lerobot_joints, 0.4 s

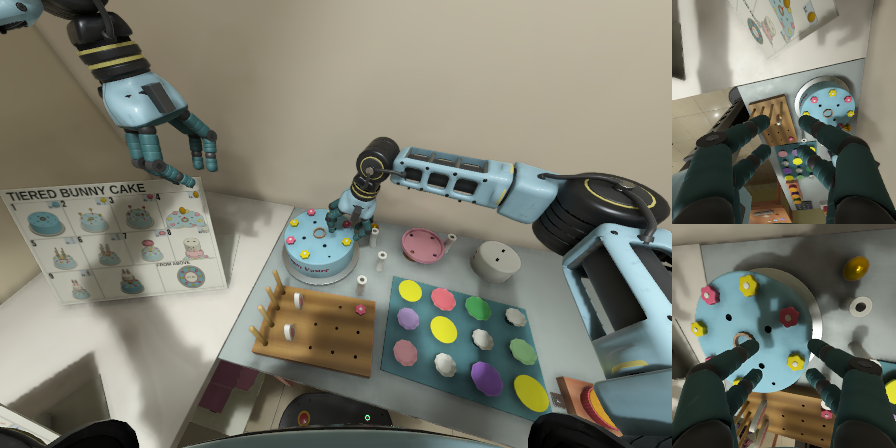R joints 89 28 -93 89 -88 72 -17, 514 -30 131, 7 24 -97, -20 -95 -25, 49, tips 18 -33 131, 19 32 131, -19 33 131, -19 -33 131. L joints 144 47 -126 92 -46 96 10, 443 232 362, -9 -16 -98, 89 -46 0, 29, tips 19 23 131, 19 -22 131, -19 -22 131, -19 23 131. Torso joints 684. Base. Camera 132 0 581, 66 -1 -75, -1 -100 0
{"right_j1.pos": 89.0, "right_j2.pos": 27.6, "right_j3.pos": -93.2, "right_j4.pos": 89.2, "right_j5.pos": -87.9, "right_j6.pos": 71.7, "right_j7.pos": -17.0, "right_grip.pos": 44, "right_thumb_x.pos": 18.2, "right_thumb_y.pos": -33.3, "right_thumb_z.pos": 131.0, "right_index_x.pos": 18.6, "right_index_y.pos": 32.3, "right_index_z.pos": 131.3, "right_middle_x.pos": -18.6, "right_middle_y.pos": 32.7, "right_middle_z.pos": 131.1, "right_ring_x.pos": -18.6, "right_ring_y.pos": -32.6, "right_ring_z.pos": 131.2, "left_j1.pos": 144.4, "left_j2.pos": 47.4, "left_j3.pos": -125.7, "left_j4.pos": 92.3, "left_j5.pos": -45.7, "left_j6.pos": 95.6, "left_j7.pos": 9.7, "left_grip.pos": 26, "left_thumb_x.pos": 18.6, "left_thumb_y.pos": 22.6, "left_thumb_z.pos": 131.2, "left_index_x.pos": 18.6, "left_index_y.pos": -22.3, "left_index_z.pos": 131.0, "left_middle_x.pos": -18.6, "left_middle_y.pos": -22.3, "left_middle_z.pos": 131.0, "left_ring_x.pos": -18.6, "left_ring_y.pos": 22.7, "left_ring_z.pos": 130.9, "t1.pos": 683.6, "forward.pos": 0.0, "left.pos": 0.0, "turn_left.pos": 0.0}

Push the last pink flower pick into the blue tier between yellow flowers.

{"right_j1.pos": 89.7, "right_j2.pos": 29.8, "right_j3.pos": -94.4, "right_j4.pos": 96.0, "right_j5.pos": -91.3, "right_j6.pos": 71.7, "right_j7.pos": -31.7, "right_grip.pos": 45, "right_thumb_x.pos": 18.2, "right_thumb_y.pos": -33.5, "right_thumb_z.pos": 131.1, "right_index_x.pos": 18.6, "right_index_y.pos": 32.7, "right_index_z.pos": 131.4, "right_middle_x.pos": -18.6, "right_middle_y.pos": 32.7, "right_middle_z.pos": 131.0, "right_ring_x.pos": -18.6, "right_ring_y.pos": -33.4, "right_ring_z.pos": 131.1, "left_j1.pos": 144.4, "left_j2.pos": 47.4, "left_j3.pos": -125.7, "left_j4.pos": 92.3, "left_j5.pos": -45.7, "left_j6.pos": 95.6, "left_j7.pos": 9.7, "left_grip.pos": 26, "left_thumb_x.pos": 18.6, "left_thumb_y.pos": 22.8, "left_thumb_z.pos": 131.3, "left_index_x.pos": 18.6, "left_index_y.pos": -22.7, "left_index_z.pos": 131.6, "left_middle_x.pos": -18.6, "left_middle_y.pos": -22.7, "left_middle_z.pos": 131.6, "left_ring_x.pos": -18.6, "left_ring_y.pos": 22.8, "left_ring_z.pos": 130.8, "t1.pos": 683.6, "forward.pos": -0.2, "left.pos": -0.2, "turn_left.pos": 0.0}
